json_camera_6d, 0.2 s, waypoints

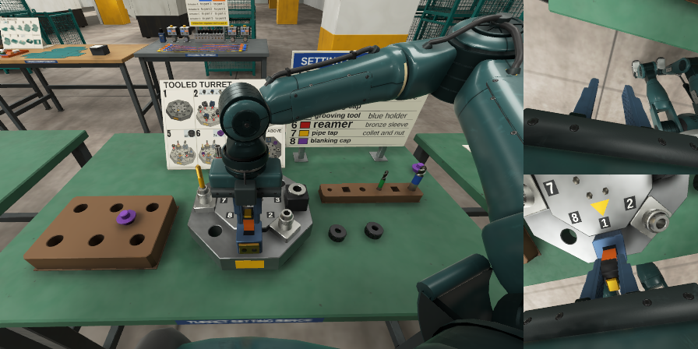R -25 79 426, 0 77 64, 100 -1 2, 20. L -461 171 248, 0 77 64, 100 -1 2, 36. Base. Head -22 40. Camera 505, 0 -77 -64
{"right": {"position": [-0.025, 0.079, 0.426], "rotation": [-0.017, -0.642, 0.767, 1.000, -0.008, 0.015], "gripper": 0.020}, "left": {"position": [-0.461, 0.171, 0.248], "rotation": [-0.025, -0.641, 0.767, 1.000, -0.013, 0.022], "gripper": 0.036}, "base": [0.000, 0.000, 0.000], "head": [-0.382, 0.701]}

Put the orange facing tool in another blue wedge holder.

{"right": {"position": [-0.024, 0.078, 0.427], "rotation": [-0.017, -0.642, 0.767, 1.000, -0.007, 0.017], "gripper": 0.033}, "left": {"position": [-0.462, 0.171, 0.248], "rotation": [-0.026, -0.640, 0.768, 1.000, -0.014, 0.022], "gripper": 0.036}, "base": [0.000, 0.000, 0.000], "head": [-0.381, 0.700]}
